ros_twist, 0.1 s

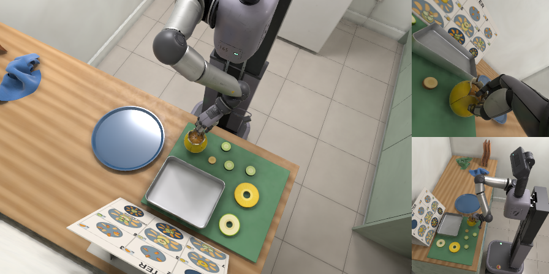R 361 32 91, 21 -13 -97, 84 -49 24, 11, tips 13 23 105, 13 55 105, 5 37 62, -8 34 55. Base. Camera 800 160 1016, -42 -11 -90, -44 89 10

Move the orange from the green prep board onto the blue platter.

twist: {linear: {x: 0.000, y: 0.000, z: 0.000}, angular: {x: 0.00, y: 0.00, z: 0.00}}
gripper: {position: 0.009}
thumb: {thumb_x: -0.001, thumb_y: 0.021, thumb_z: 0.000}
index: {index_x: 0.003, index_y: -0.024, index_z: 0.000}
middle: {middle_x: 0.000, middle_y: 0.000, middle_z: 0.000}
ring: {ring_x: 0.000, ring_y: 0.000, ring_z: 0.000}
cmd_vel: {linear: {x: 0.000, y: 0.000}, angular: {z: 0.00}}
